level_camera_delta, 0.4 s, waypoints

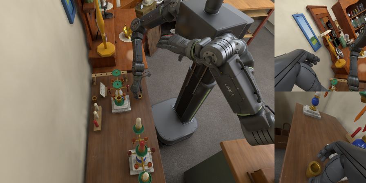R 15 905 614, 23 97 -12, -45 0 -89, 45, tips 12 10 105, 20 68 106, 6 68 106, -8 34 55, -18 33 50. L 132 389 474, -16 88 45, 72 42 -56, 81, tips 13 10 103, 18 -89 104, 3 -90 105, -11 -90 102, -24 -88 86. Base. Camera 951, 0 81 58, 100 0 0

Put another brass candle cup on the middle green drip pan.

R504515498500500500485t500506500i500491500m500490500r500500499l500500500 L500500500500500500500 B500500500
